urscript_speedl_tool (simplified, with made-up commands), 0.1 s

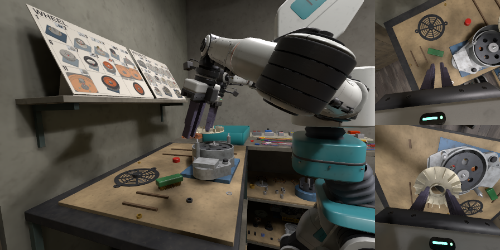R 105 119 892, -25 96 9, -34 0 -94, 53. L 2 90 558, -29 93 23, 61 0 79, 17. Base. Camera 1153, 0 11 99, 100 3 0

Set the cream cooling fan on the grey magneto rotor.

right: speedl(in_tool([0.079, 0.209, -0.045, -0.09, -0.07, -0.45]), a=5)
right: rq_move(153)
left: speedl(in_tool([0.000, 0.000, 0.000, 0.00, 0.00, 0.00]), a=5)
left: rq_move(221)
set_base([0.000, 0.000, 0.00])
